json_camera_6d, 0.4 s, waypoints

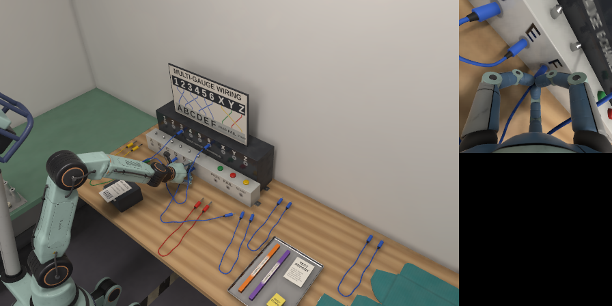R -181 84 1669, 42 0 91, 91 5 -42, 4, tips 0 -11 132, 7 4 129, -9 6 132. Base. Camera 1186, -3 -76 -65
{"arm": {"position": [-0.181, 0.084, 1.669], "rotation": [0.047, -0.999, -0.020, 0.905, 0.051, -0.422], "gripper": 0.004, "thumb": [0.000, -0.011, 0.132], "index": [0.007, 0.004, 0.129], "middle": [-0.009, 0.006, 0.132]}, "base": [0.000, 0.000, 0.000]}

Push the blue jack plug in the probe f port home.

{"arm": {"position": [-0.184, 0.084, 1.666], "rotation": [0.047, -0.999, -0.020, 0.905, 0.051, -0.422], "gripper": 0.022, "thumb": [0.000, -0.019, 0.133], "index": [0.015, 0.009, 0.133], "middle": [-0.016, 0.009, 0.133]}, "base": [0.000, 0.000, 0.000]}
